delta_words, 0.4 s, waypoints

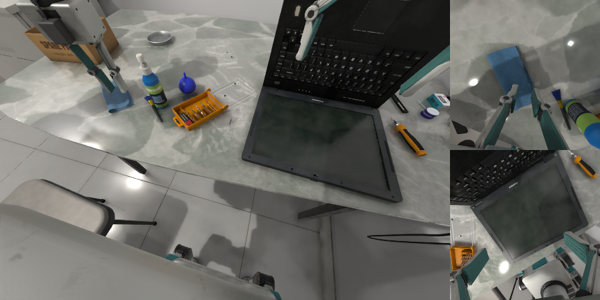R 198 148 229, 1 100 0, 81 0 -58, 144. L -312 275 371, 0 100 0, 100 0 -3, 28. Camera 322, 0 87 50, 100 0 0

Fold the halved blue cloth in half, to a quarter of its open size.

R right 0 open 1 L right 5 up 2 near 24 cw 36
